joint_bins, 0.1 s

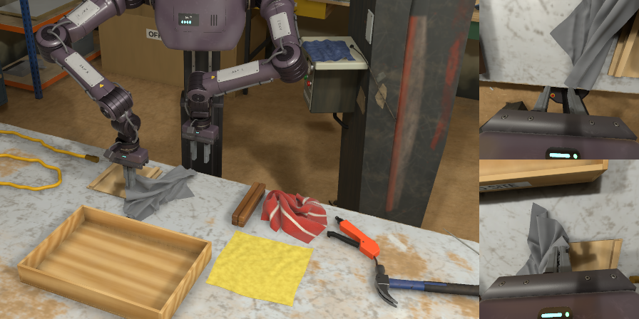R joints 61 45 -91 94 -68 -22 -23, 425 -203 84, 0 0 -100, -38 -92 0, 3. L joints 67 11 -114 105 -68 -29 -20, 261 5 78, 0 0 -100, -39 -92 0, 34. Torso joints 881. Base. Camera 1946 68 1114, -85 3 -53, 2 100 3

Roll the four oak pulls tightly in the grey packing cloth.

126 127 127 125 132 127 125 0 128 128 128 128 128 128 128 78 128 128 128 128
